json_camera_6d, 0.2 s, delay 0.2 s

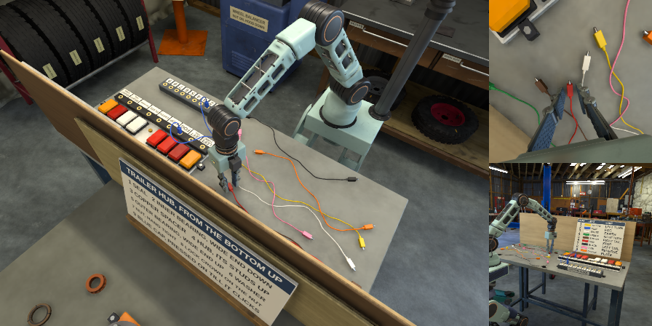R -48 69 949, 2 63 78, 80 -47 36, 28. Base. Camera 836, 3 -59 -81
{"arm": {"position": [-0.048, 0.069, 0.949], "rotation": [-0.596, -0.618, 0.513, 0.803, -0.471, 0.365], "gripper": 0.028}, "base": [0.000, 0.000, 0.000]}

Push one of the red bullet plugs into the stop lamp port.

{"arm": {"position": [-0.045, 0.068, 0.939], "rotation": [-0.582, -0.748, 0.319, 0.804, -0.471, 0.363], "gripper": 0.028}, "base": [0.000, 0.000, 0.000]}
